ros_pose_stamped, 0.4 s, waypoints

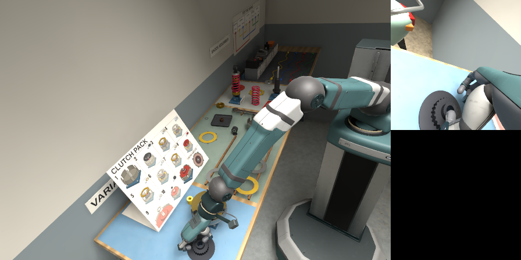R 705 -287 33, 1 0 -100, 90 -43 1, 25, tips 16 19 107, 17 74 107, 6 44 74. Base. Camera 947 62 809, -55 -60 -59, -66 74 -13
pose: {position: {x: 0.7047, y: -0.2866, z: 0.0327}, orientation: {x: 0.845, y: 0.535, z: 0.002, w: 0.002}}
gripper: {position: 0.0248}
thumb: {thumb_x: 0.0162, thumb_y: 0.0192, thumb_z: 0.1067}
index: {index_x: 0.0166, index_y: 0.0744, index_z: 0.1073}
middle: {middle_x: 0.0061, middle_y: 0.0435, middle_z: 0.0740}
base: {forward: 0.0000, left: 0.0000, turn_left: 0.000}

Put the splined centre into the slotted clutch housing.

pose: {position: {x: 0.6973, y: -0.2856, z: 0.0125}, orientation: {x: 0.846, y: 0.533, z: 0.002, w: 0.001}}
gripper: {position: 0.0252}
thumb: {thumb_x: 0.0162, thumb_y: 0.0191, thumb_z: 0.1066}
index: {index_x: 0.0166, index_y: 0.0745, index_z: 0.1073}
middle: {middle_x: 0.0061, middle_y: 0.0436, middle_z: 0.0740}
base: {forward: -0.0001, left: 0.0000, turn_left: 0.000}
